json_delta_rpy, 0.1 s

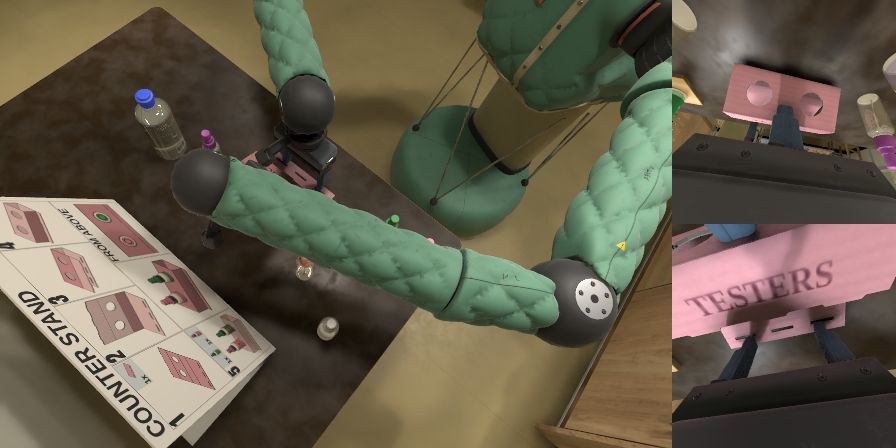R 739 56 14, 0 0 -100, 39 -92 0, 80. L 835 98 73, -42 -18 -89, 40 -92 0, 0. Camera 922 398 731, -24 -27 -93, -88 46 9

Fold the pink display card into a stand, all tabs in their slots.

{"right": {"position": {"x": 0.0, "y": -0.5, "z": 0.7}, "rotation": {"roll": 1.1, "pitch": -1.5, "yaw": 0.0}}, "left": {"position": {"x": -6.6, "y": -3.7, "z": -3.0}, "rotation": {"roll": -1.5, "pitch": 2.6, "yaw": 0.0}}}
